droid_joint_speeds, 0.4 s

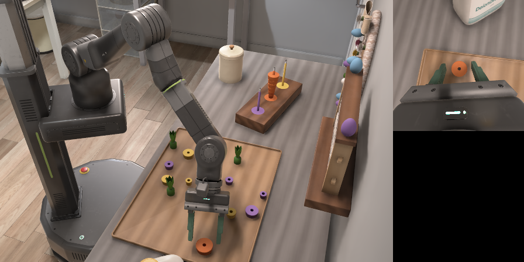R joints 56 65 64 -47 38 -93, 350 -682 55, -18 -54 -82, -95 31 0, 61. Torso joints 412. Base. Camera 229 -1293 934, 13 76 -64, 98 -18 -1

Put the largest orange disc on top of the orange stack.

[0.01, 0.09, 0.01, -0.10, -0.07, 0.12, 0.44, 0.000, 0.000, 0.000, 0.000]
